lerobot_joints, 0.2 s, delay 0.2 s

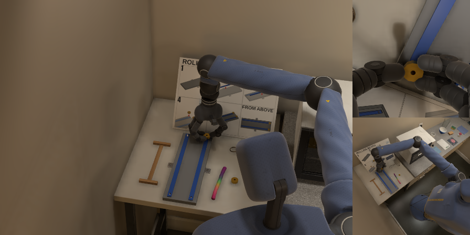R joints 98 13 -101 72 -84 10 56, 898 4 26, 0 0 -100, -5 100 0, 13, tips 0 -20 158, 15 17 159, -15 16 160. Torso joints 634. Base. Camera -790 327 1527, 77 -9 -63, -12 -99 0
{"j1.pos": 98.4, "j2.pos": 13.1, "j3.pos": -100.7, "j4.pos": 72.4, "j5.pos": -83.8, "j6.pos": 10.1, "j7.pos": 56.0, "grip.pos": 9, "thumb_x.pos": 0.0, "thumb_y.pos": -19.6, "thumb_z.pos": 158.3, "index_x.pos": 15.2, "index_y.pos": 16.8, "index_z.pos": 159.3, "middle_x.pos": -15.2, "middle_y.pos": 15.6, "middle_z.pos": 160.3, "t1.pos": 633.7, "forward.pos": 0.0, "left.pos": 0.0, "turn_left.pos": 0.0}

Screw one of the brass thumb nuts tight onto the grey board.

{"j1.pos": 98.3, "j2.pos": 13.3, "j3.pos": -100.5, "j4.pos": 72.7, "j5.pos": -84.1, "j6.pos": 9.9, "j7.pos": 100.3, "grip.pos": 0, "thumb_x.pos": 0.0, "thumb_y.pos": -13.8, "thumb_z.pos": 156.2, "index_x.pos": 15.2, "index_y.pos": 10.4, "index_z.pos": 156.3, "middle_x.pos": -15.2, "middle_y.pos": 11.3, "middle_z.pos": 158.2, "t1.pos": 634.2, "forward.pos": 0.0, "left.pos": 0.1, "turn_left.pos": 0.0}
